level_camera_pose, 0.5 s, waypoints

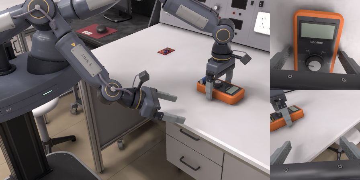R 93 562 785, 92 39 8, 9 0 -100, 110. L 265 592 934, 0 100 -1, -74 0 -68, 110. Camera 609, -4 52 85, 100 7 0
R523640446592539508509500400110 L566648483500600499426500432110

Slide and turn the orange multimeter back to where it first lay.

L566630483
